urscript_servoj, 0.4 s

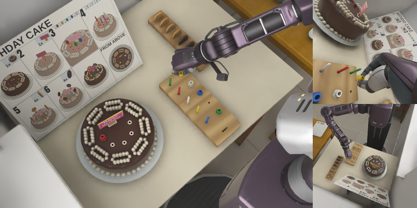R joints 83 67 -115 121 42 -30 28, 435 -186 90, 14 -8 -99, 66 75 4, 2, tips 13 29 104, 13 49 105, 6 38 53, -9 34 48, -18 34 43. Torso joints 653. Base. Camera 140 213 991, 28 -28 -92, -72 -70 -1
servoj([1.4528, 1.1691, -2.0111, 2.1074, 0.7341, -0.5256, 0.4808])
rq_move(249)
set_thumb([0.013, 0.029, 0.104])
set_index([0.013, 0.049, 0.105])
set_middle([0.006, 0.038, 0.053])
set_ring([-0.009, 0.034, 0.048])
set_little([-0.018, 0.034, 0.043])
set_torso([0.653])
set_base([0.000, 0.000, 0.0000])

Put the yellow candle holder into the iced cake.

servoj([1.4650, 0.9481, -1.8769, 2.3293, 0.6183, -0.9230, 0.8581])
rq_move(255)
set_thumb([0.014, 0.040, 0.100])
set_index([0.016, 0.038, 0.101])
set_ring([-0.009, 0.035, 0.048])
set_torso([0.652])
set_base([0.000, 0.000, 0.0001])
